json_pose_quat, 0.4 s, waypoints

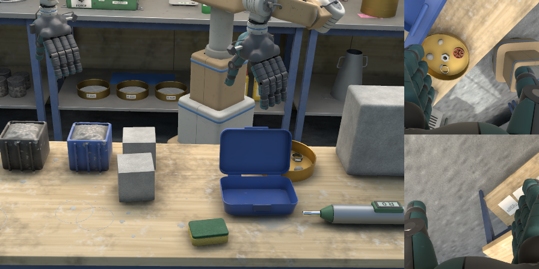R 662 -242 967, 0 0 -100, 0 100 0, 156, tips 0 -96 181, 43 93 184, 14 93 184, -14 93 184, -43 93 184. L 448 504 1049, -1 0 -100, -5 -100 0, 152, tips 0 91 181, 43 -87 184, 14 -87 184, -14 -87 184, -43 -87 184. Camera 1647 1369 1699, -66 -58 -49, -68 73 5
{"right": {"position": [0.662, -0.242, 0.967], "rotation": [0.001, 0.000, -1.000, 0.002], "gripper": 0.156, "thumb": [0.000, -0.096, 0.181], "index": [0.043, 0.093, 0.184], "middle": [0.014, 0.093, 0.184], "ring": [-0.014, 0.093, 0.184], "little": [-0.043, 0.093, 0.184]}, "left": {"position": [0.448, 0.504, 1.049], "rotation": [0.001, -1.000, 0.027, 0.004], "gripper": 0.152, "thumb": [0.000, 0.091, 0.181], "index": [0.043, -0.087, 0.184], "middle": [0.014, -0.087, 0.184], "ring": [-0.014, -0.087, 0.184], "little": [-0.043, -0.087, 0.184]}}

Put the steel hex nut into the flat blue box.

{"right": {"position": [0.662, -0.241, 0.967], "rotation": [0.001, 0.000, -1.000, 0.001]}, "left": {"position": [0.422, 0.533, 1.069], "rotation": [0.016, -0.988, 0.154, 0.020], "gripper": 0.119, "thumb": [0.000, 0.074, 0.181], "index": [0.043, -0.068, 0.184], "middle": [0.014, -0.068, 0.184], "ring": [-0.014, -0.068, 0.184], "little": [-0.043, -0.068, 0.184]}}
